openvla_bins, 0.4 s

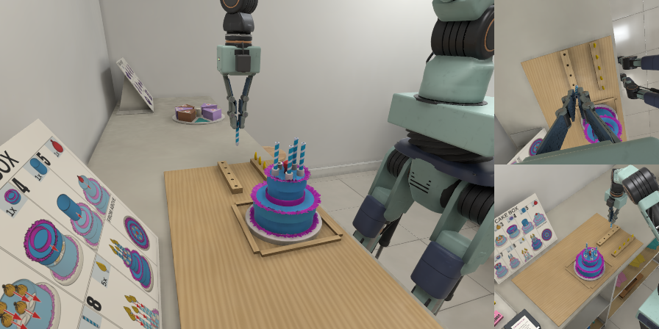R -25 -116 749, -3 91 41, 96 -10 28, 7. Base. Camera 383, 2 -91 -40

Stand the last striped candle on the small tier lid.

160 129 65 128 128 128 8 128 128 128
